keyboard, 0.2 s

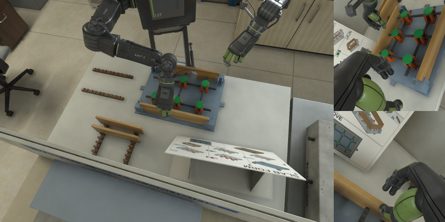R -62 814 406, 1 100 2, -25 2 -97, 24, tips 14 27 124, 24 66 125, 6 66 125, -10 41 64, -22 40 58. L 225 725 597, 0 100 -1, 82 0 57, 49, tips 15 -15 124, 24 -79 125, 6 -78 125, -10 -40 66, -22 -40 60. Base. Camera 916, -8 89 44, 100 9 0

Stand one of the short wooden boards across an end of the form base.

R> a37 r15 s13 ring 0 0 1
